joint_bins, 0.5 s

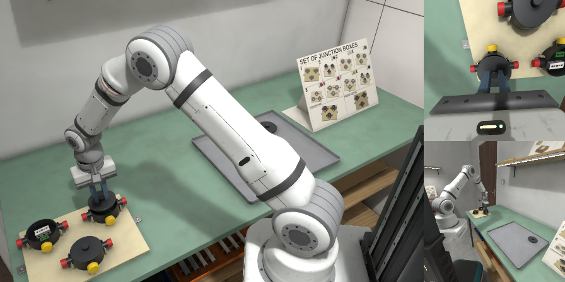R joints 21 45 96 -1 39 32, 595 -208 84, 0 -1 -100, 79 61 -1, 16. Torso joints 545. Base. Camera 189 457 824, 9 -79 -60, -99 -12 0

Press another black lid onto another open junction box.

128 136 127 128 121 128 1 128 128 128 128
